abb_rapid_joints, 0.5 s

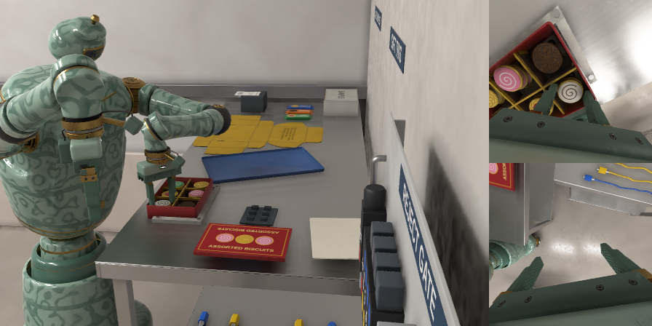R joints 128 31 -87 25 147 -150 10, 641 -438 269, 0 1 -100, 71 -70 -1, 110. L joints 95 13 -80 111 -142 126 28, 423 -3 42, 0 0 -100, -41 -91 0, 51. Torso joints 181. Base. Camera 1315 -1041 651, -48 80 -35, 86 50 -3
T_ROB_R: MoveAbsJ [128.3,31.4,-86.5,25.2,146.6,-149.9,9.7], vmax, fine, tool0;
T_ROB_R: g_MoveTo 110.0;
T_ROB_L: MoveAbsJ [94.8,12.7,-80.2,111.0,-142.4,125.7,28.1], vmax, fine, tool0;
T_ROB_L: g_MoveTo 51.0;
Set_torso [181.4];
Set_base [0.0,0.0,0.0];

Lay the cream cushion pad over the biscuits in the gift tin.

T_ROB_R: MoveAbsJ [128.3,31.4,-86.5,25.3,146.6,-149.9,9.7], vmax, fine, tool0;
T_ROB_L: MoveAbsJ [101.0,12.0,-76.9,110.6,-137.6,129.7,26.9], vmax, fine, tool0;
Set_base [-0.1,0.0,0.0];
